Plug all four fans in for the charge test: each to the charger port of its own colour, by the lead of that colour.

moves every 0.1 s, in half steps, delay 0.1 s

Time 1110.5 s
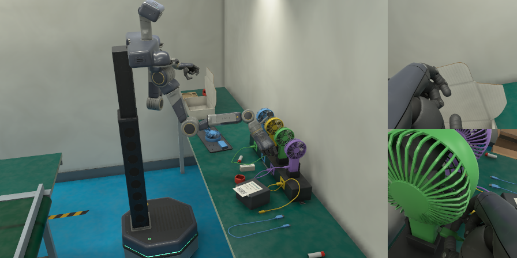C526 R591735656544590508521498402002t518534607i519558607m506545562r490543556l478542550e485704683 L491690847546588493422536449017t517475606i517430608m506456574r490459566l479461560e427713794

Rt502519489i503483489
R500500500t503521486i504481486
Rt503524484i504479484r500500499
R500498500t504526481i505477482
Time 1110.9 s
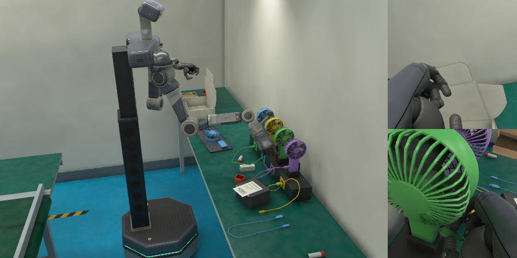C526 R591735656544590508521498402001t518535607i519558607m506545563r490543557l478542551e485704683 L491690847546588493422536449017t517475606i517430608m506456574r490459566l479461560e427713794

Rt504527480i506476481
R502498499m500500499
R504500499t504528479
hold
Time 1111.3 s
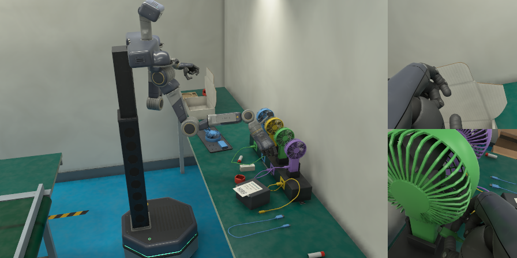C526 R592735656544590508522498402001t518535608i519557607m506545563r490543556l478542551e485704683 L491690848546588493422536449017t517475606i517430608m506456574r490459566l479461560e427713794

R504498499
hold
hold
hold
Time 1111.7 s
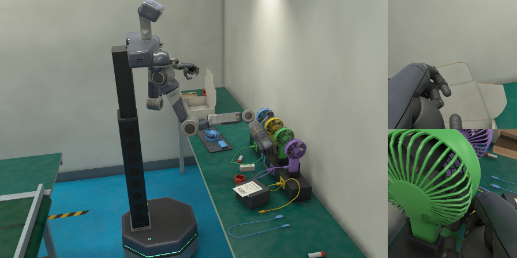C526 R592735656544590508521498402001t518535608i519557607m506545562r490543556l478542551e486704683 L491690847546588493422536449017t517475606i517430608m506456574r490459566l479461560e427713794

R504498499502500499500t504528478i506477482e504496491
R504498499504500501500
R505498496504500501500
R506500498504500501500
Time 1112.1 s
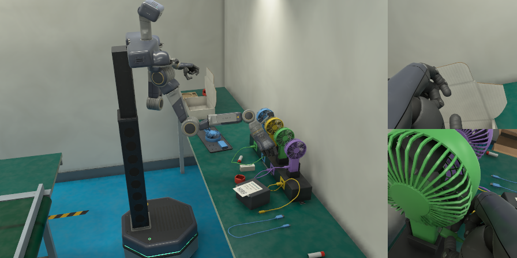C526 R592735656543590509522500402001t518535608i519557607m506545562r490543556l478542551e486704682 L491690847546588493422536449017t517475606i517430608m506456574r490459566l479461560e427713794

R506498498
R506498500
R506498500
hold
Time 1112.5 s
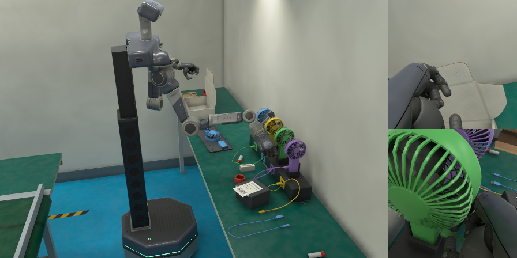C526 R592735656543590511521502402001t518535608i519557607m506545562r490543556l478542551e487703682 L491690847546588493422536449017t517475606i517430608m506456574r490459566l479461560e427713794

hold
hold
hold
R506498500506500500500
R506498500511500501500
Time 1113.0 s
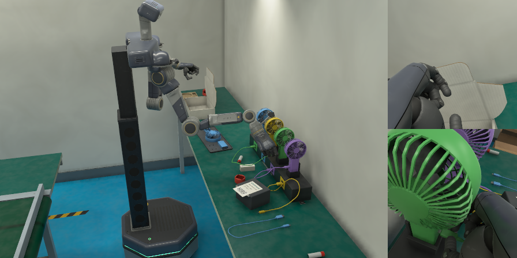C526 R592735656543590511521502402001t518535608i519557607m506545562r490543556l478542551e487703682 L491690847546588493422536449017t517475606i517430608m506456574r490459566l479461560e427713794

R506498500513500502500t505528477i505477483
R506498500513500502500
R507498502
hold
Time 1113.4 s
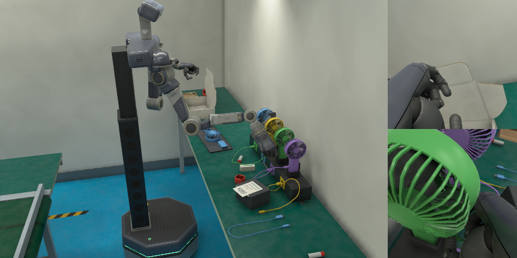C526 R592735656541589520521512403001t517535608i519558607m506545562r490543556l478542551e488702681 L491690847546588493422536449017t517475606i517430608m506456574r490459566l479461560e427713794

hold
R507496504
hold
R508498506
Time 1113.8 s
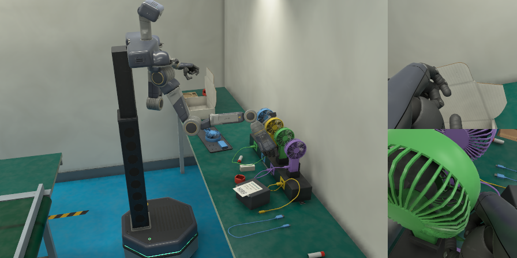C526 R592735656541589520521512403001t518535608i519558607m506545562r490543556l478542551e489702681 L491690847546588493422536449017t517475606i517430608m506456574r490459566l479461560e427713794

R507498504
R507496504502498499500
R510496506
hold
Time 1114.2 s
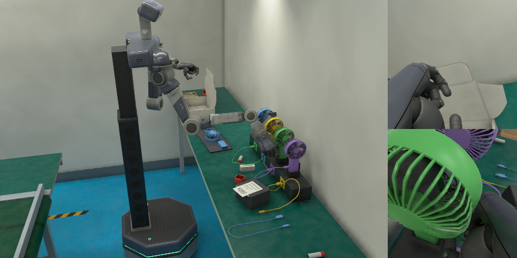C526 R593735656541589520521513403001t518535608i519558607m506545562r490543556l478542551e489702681 L491690847546588493422536449017t517475606i517430608m506456574r490459566l479461560e427713794

R507498504499500498500
R507498504
hold
hold
Rt505528476i505477484
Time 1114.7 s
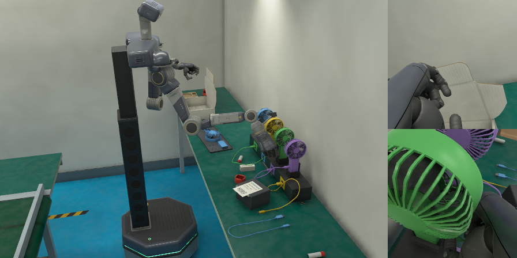C526 R593735656541589520521512403001t518535608i519558607m506545562r490543556l478542551e489702681 L491690847546588493422536449017t517475606i517430608m506456574r490459566l479461560e427713794

R510498506
hold
R510498507
Ri506476482
hold
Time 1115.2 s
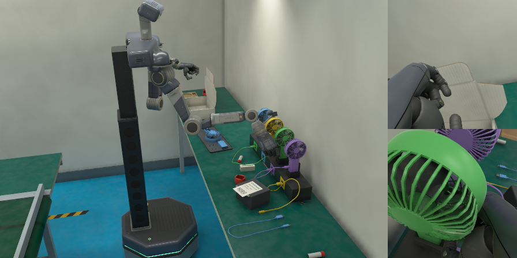C526 R594735657541589520521512403001t519536607i518559609m506545562r490543556l478542551e490701681 L491690847546588493422536449017t517475606i517430608m506456574r490459566l479461560e427713794

hold
R501502502
hold
Rt503521484i505480486
Rt501508495i501492496
Rt500499500i500501500
Rt500498500i500502500
Rt500496500i499504500
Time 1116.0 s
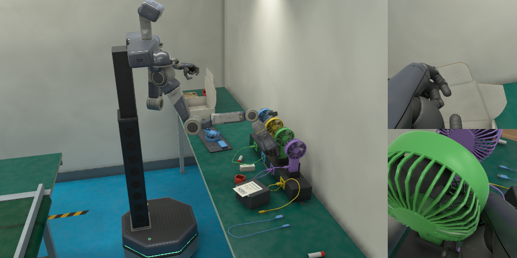C526 R594735657541589520522512403001t519535607i518559609m506545562r490543556l478542551e490701681 L491690847546588493422536449017t517475606i517430608m506456574r490459566l479461560e427713794

Rt500495500i499505500
Rt499491500i499507499m500499505r500499502l501498502
Rt498492500m500499506r500498506l500499503
Rt498494500i500503499m500500506r500499504l501498506
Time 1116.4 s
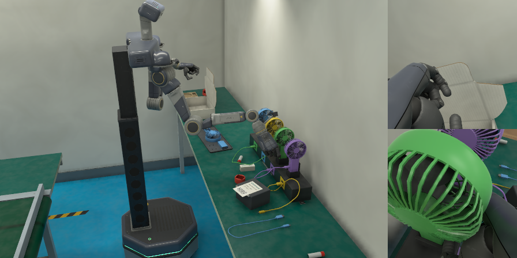C526 R595735657541589520522512403011t519528607i517565608m506544565r490542557l479541552e490701681 L491690847546588493422536449017t517475606i517430608m506456574r490459566l479461560e427713794

Rt499500500m500500506l500499505
Rm500500506r500500502l500500503
Rt500502500l500500502
R496498499r500500502
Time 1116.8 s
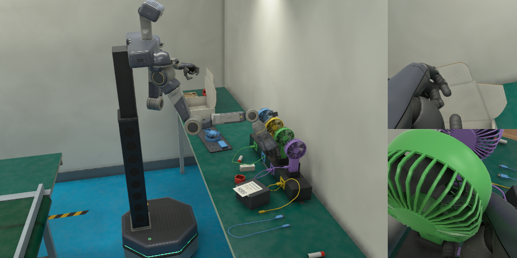C526 R595735657541589520521512403014t517526607i517567608m506544573r490541562l478540558e490701681 L491690847546588493422536449017t517475606i517430608m506456574r490459566l479461560e427713794

R487492498t500501500r500500502
R478486496r500500502l500500501
R470478496493500498500r500500502
R463474494487502498500
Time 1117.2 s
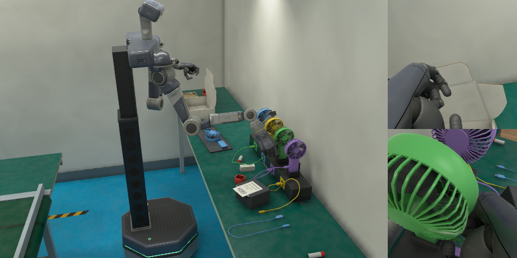C526 R591733656542589518521510403013t517527607i517567608m506544574r490541565l478540559e487703681 L491690847546588493422536449017t517475606i517430608m506456574r490459566l479461560e427713794

R461474494485504498500r500499501
R463476494485504498500r500499501
R478486496
hold
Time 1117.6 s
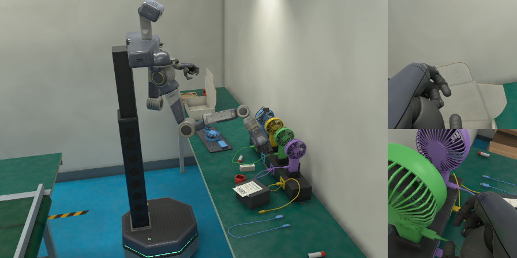C526 R584728655543590509519501402013t517527607i517567608m506544574r490540566l478540559e482706683 L491690847546588493422536449017t517475606i517430608m506456574r490459566l479461560e427713794

hold
hold
hold
R496498501
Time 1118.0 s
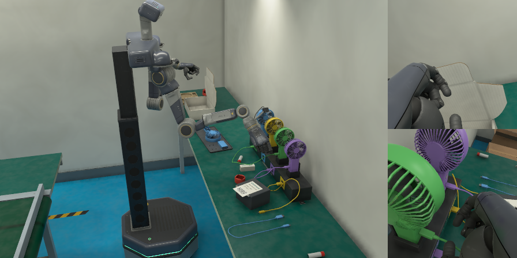C526 R584728654543590509519501402013t517527607i517567608m506544574r490540566l478540559e481706683 L491690847546588493422536449017t517475606i517430608m506456574r490459566l479461560e427713794

hold
hold
hold
hold
R477490494498494501500t500502499i500498499
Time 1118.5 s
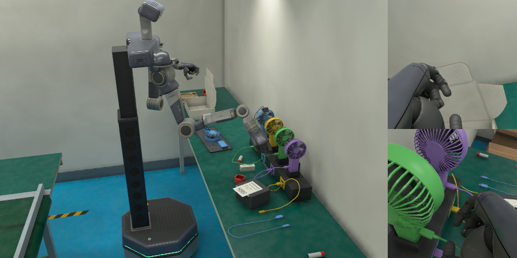C526 R584728654543590509519501402013t517527607i517567608m506544574r490540566l478540559e481706683 L491690847546588493422536449017t517475606i517430608m506456574r490459566l479461560e427713794

R454482486498488501500t500504498i500496498m500500498r500500498l501500499
R431478482500482500500t500501500i500499500m500500501r500500501l501499500
R412480483499476498500t500499501m500500501r500500501
R404490492499472498500t500498501r500500501l500500501
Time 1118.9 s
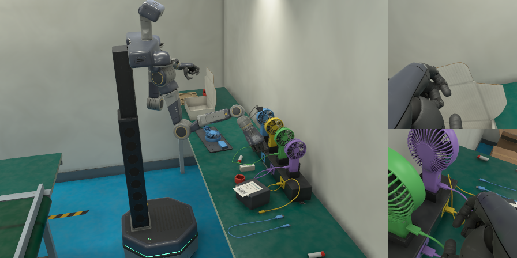C526 R575725652542590512527500404009t518530605i518565606m506544573r490540565l479539559e474709684 L491690847546589493422536449017t517475606i517430608m506456574r490459566l479461560e427713794

R409502503500468500500
R428512510501464502500
R448518513500460500500
R465520510500458500500
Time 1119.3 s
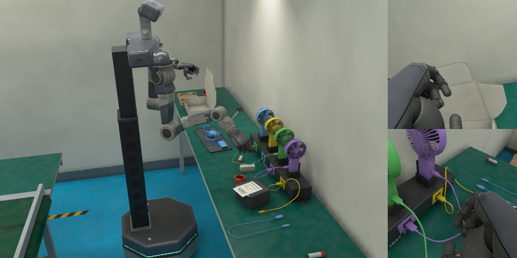C526 R556725653538590521549500413012t517528606i517566607m506544574r490540566l479539560e457713692 L491690847546588493422536449017t517475606i517430608m506456574r490459566l479461560e427713794

R477518508500458500500
R485518506500458500500
R490520507500458500500
R493518506501458498500
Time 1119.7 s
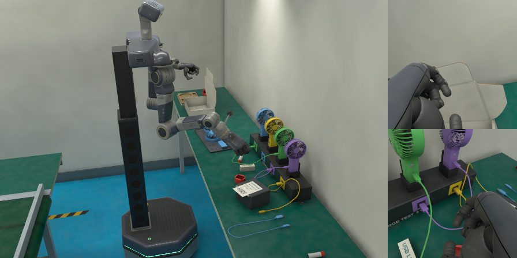C526 R551730655530590532574500433012t517528606i517566607m506544574r490540566l479539560e454713694 L491690847546588493422536449017t517475606i517430608m506456574r490459566l479461560e427713794

R495518505502456499500
R497518505500456500500
R499516504500458500500
R499514504500464500500
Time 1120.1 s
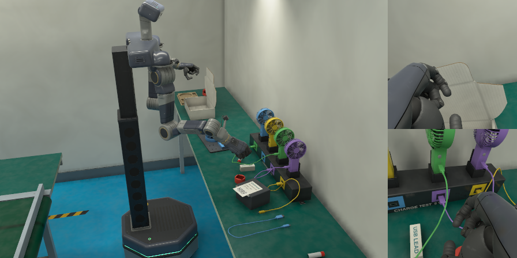C526 R549735657516589542593500464012t517528606i517566607m506544574r490540566l479539560e459712689 L491690847546588493422536449017t517475606i517430608m506456574r490459566l479461560e427713794

R499512504500470500500
R497510505502476499500e508494477
R497506505502484499500
R498502501500492500500
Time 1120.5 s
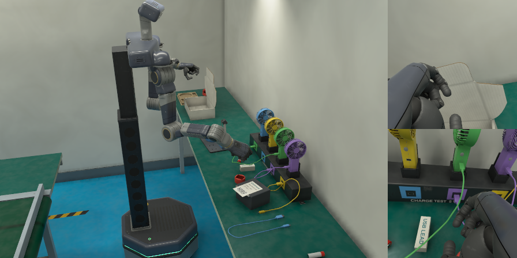C526 R549737658507589545599500484012t517528606i517566607m506544574r490540566l479539560e462711684 L491690847546588493422536449017t517475606i517430608m506456574r490459566l479461560e427712794

hold
hold
hold
B499496499
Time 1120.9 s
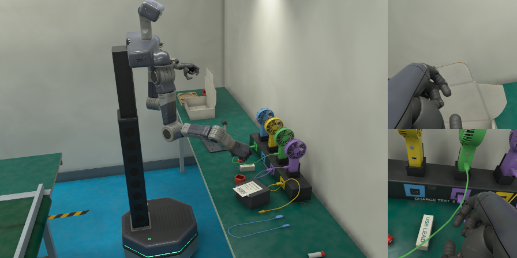C526 R549737658506589545599500487012t517528606i517566607m506544574r490540566l479539560e462711683 L491690847546588493422536449017t517475606i517430608m506456574r490459566l479461560e427712794

B498488498
B497478496
B496470494
B494462492
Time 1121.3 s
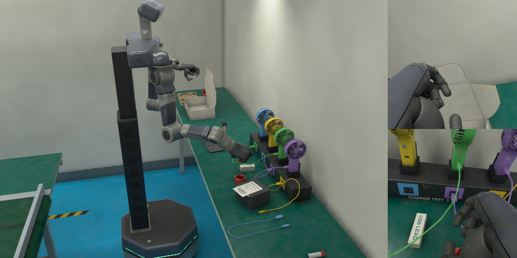C526 R549737649507589545599500485012t517528606i517566607m506544574r490540566l479539560e462711674 L492690839546588492422536449017t517475606i517430608m506456574r490459566l479461560e428712785

B493455491
B492450490
B492445490
B491441489
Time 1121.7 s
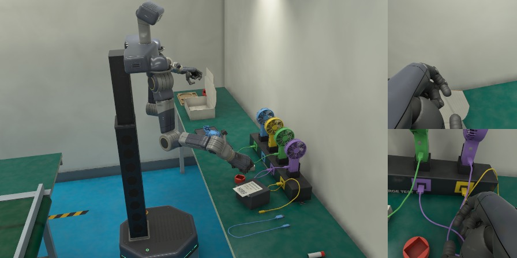C526 R547737623508589545598500482012t517528606i517566607m506544574r490540566l479539560e461711651 L496690814546588491420536452017t517475606i517430608m506456574r490459566l479461560e430712763

B490438488
B490436487
B490435487
B490435487
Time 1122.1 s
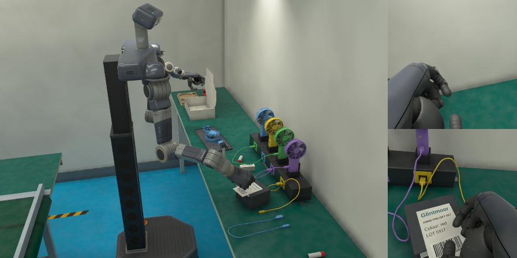C526 R543737589510589544598500479012t517528606i517566607m506544574r490540566l479539560e459711622 L500690783545588489418536455017t517475606i517430608m506456574r490459566l479461560e432712734

B490437487
B490441488
B491445489
B492450490
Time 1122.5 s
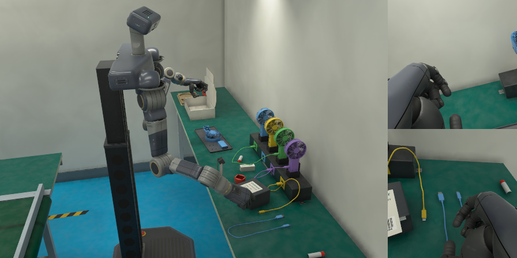C526 R539738561511589544597500475012t517528606i517566607m506544574r490540566l479539560e456711600 L502690756545589488417536458017t517475606i517430608m506456574r490459566l479461560e433712713

B493456491
B495463493
B496470494
B497478496
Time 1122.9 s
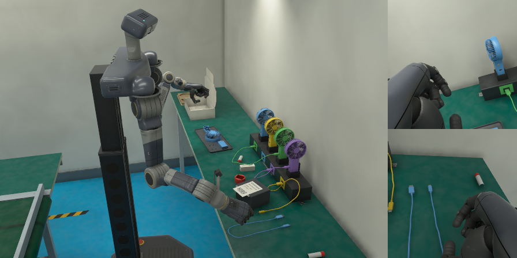C526 R535738540512589544596500473012t517528606i517566607m506544574r490540566l479539560e453711579 L504690735545588487416537460017t517475606i517430608m506456574r490459566l479461560e433712693

B498487498
hold
hold
hold
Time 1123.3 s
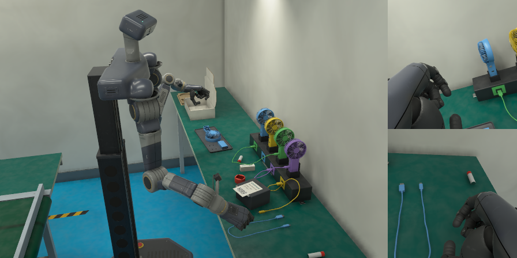C526 R534738534513589544596500472012t517528606i517566607m506544574r490540566l479539560e452711572 L504690730545589487416536460017t517475606i517430608m506456574r490459566l479461560e433712686

hold
hold
hold
hold
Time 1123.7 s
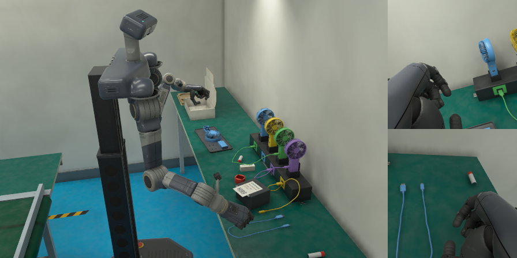C526 R534737535513589544596500472012t517528606i517566607m506544574r490540566l479539560e452711573 L504690731545588486416536460017t517475606i517430608m506456574r490459566l479461560e433712687

hold
hold
R494506508498492501500t500504500i500497500
R488516516498484501500t501507498i501494498m500500499r500500499l500500499
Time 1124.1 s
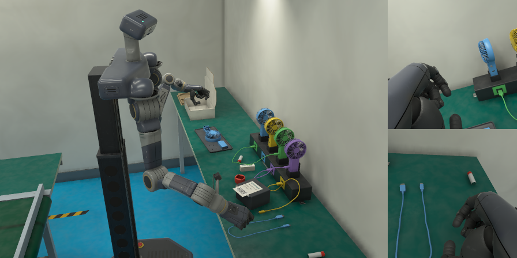C526 R534738535511589543597500475011t517529606i517565607m506544574r490540566l479539560e452711572 L504690731545588486416536460017t517475606i517430608m506456574r490459566l479461560e433712686

R482526526498478501500t500503500i500497500m499500500r499500500l500499500
R480532531496472499500t500506497i501493497m500500499r500500499l500500499
R478536533496470499500t501514493i502487493m500500497r500500497l500500498
R478538533496470501500t500499500i500498500m500500501r500501500l501500500
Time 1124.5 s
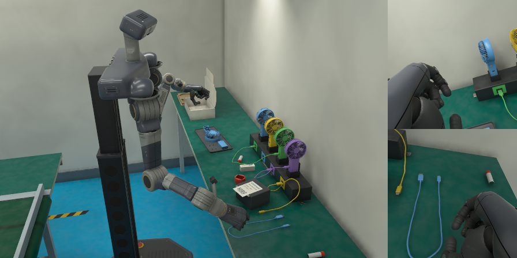C526 R530745542503590543600500494000t518538603i519556604m506543573r490540565l478539559e451711574 L504690731545588486416536460017t517475606i517430608m506456574r490459566l479461560e433712686

R480542531496470501500t500494503i499506504r500500501l500500501
R482544530498470499500
R485550529498474499500i499505502
R489554526498478501500
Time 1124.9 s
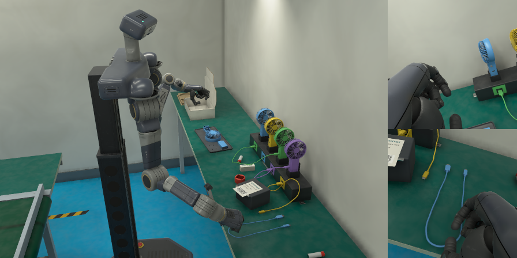C526 R526754547495591541599500514005t518532606i518562608m506543574r490540566l478539559e450712574 L504690731545588486416536460017t517475606i517430608m506456574r490459566l479461560e433712686

R491550521500484500500
R496542514500490500500
R498532507500494500500
R499522502
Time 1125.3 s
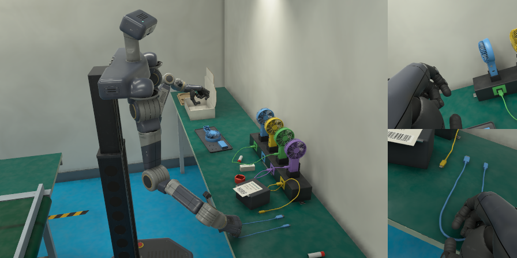C526 R525765551490591540597500525006t518532606i518562608m506543575r490540566l478539560e451711574 L504690731545588486416536460017t517475606i517430608m506456574r490459566l479461560e433712686

R498514501
R498508499
hold
hold
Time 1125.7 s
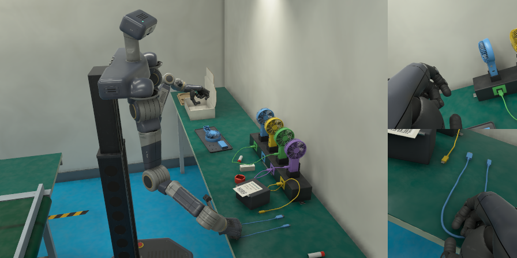C526 R525767551490591540597500525006t518532606i518562608m506543575r490540566l478539560e451711574 L504690731545588486416536460017t517475606i517430608m506456574r490459566l479461560e433712686

Rt499499500
hold
Rt499504500i500496500
hold
Ri501495500
R498502501t500502500i501495500
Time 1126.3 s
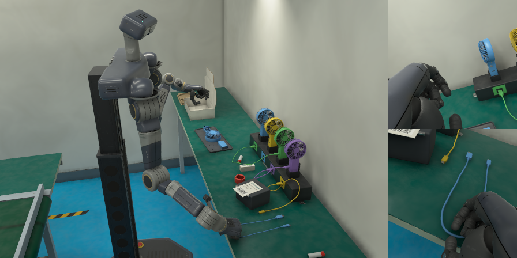C526 R525767551490591539597500525001t518535606i518559608m506543574r490540566l478539560e451711574 L504690731545588486416536460017t517475606i517430608m506456574r490459566l479461560e433712686

Rt500502500
Ri500495500
Rt500502500i500496500
Rt499503500i500496500
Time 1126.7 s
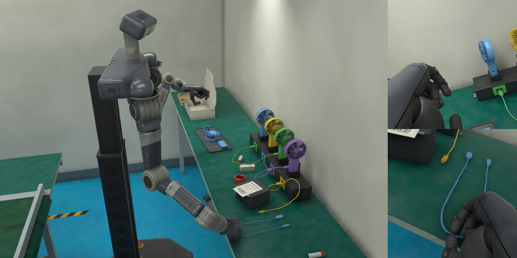C526 R525767551490591539597500525000t518537606i519554608m506543574r490540566l478539560e451711574 L504690731545588486416536460017t517475606i517430608m506456574r490459566l479461560e433712686

Rt500503501i501496500
Rt500503501i501496500
Rt500503500i501496499
Rt500502500i500499500
Rt500502499i500497498m500500499
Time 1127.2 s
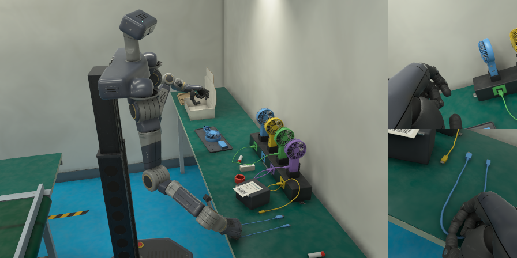C526 R525767551490591539597500525000t518539607i520552609m506543574r490540566l478539560e451711574 L504690731545588486416536460017t517475606i517430608m506456574r490459566l479461560e433712686

Rt500505497i500495496m500500497r500501498l501500498
R498502501t500506496i501493495r500500497
R498494501m500500497l501501497
R498484501m500500497r500500497
